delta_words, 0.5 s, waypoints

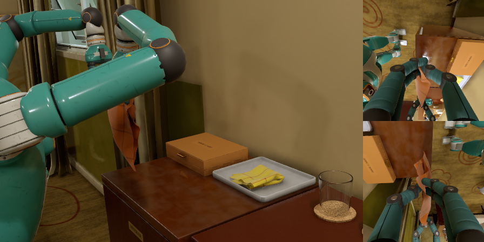R -179 238 1196, -14 97 22, -85 0 -52, 0, tips 0 -8 147, 12 4 147, -12 7 149. L -271 237 1347, 9 98 -15, 85 0 52, 0, tips 0 -1 144, 12 1 144, -12 -4 147. Base. Camera 520, -2 26 97, 100 7 0

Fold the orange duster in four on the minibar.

R right 2 down 6 near 2 tipaway 3 ccw 1 tipleft 2 open 1t500508497i500495498m500490496 L right 4 up 6 near 1 tipnear 1 cw 8t500473480i500519488m500524485 B500500500
